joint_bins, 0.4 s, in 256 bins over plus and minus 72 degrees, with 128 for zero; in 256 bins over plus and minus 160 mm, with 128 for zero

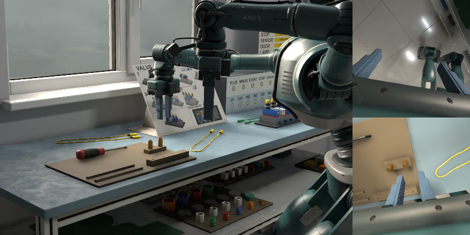R joints 84 36 -76 89 -95 100 91, 507 -175 129, -1 0 -100, -64 -77 1, 27. L joints -5 115 20 115 118 -92 31, 348 370 259, 0 0 -100, 0 -100 0, 110. Torso joints 308. Base. Camera 330 1498 475, 8 -98 -21, -100 -8 1

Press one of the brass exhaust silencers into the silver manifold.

121 123 124 122 121 119 126 62 128 128 128 128 128 128 128 255 128 128 128 128
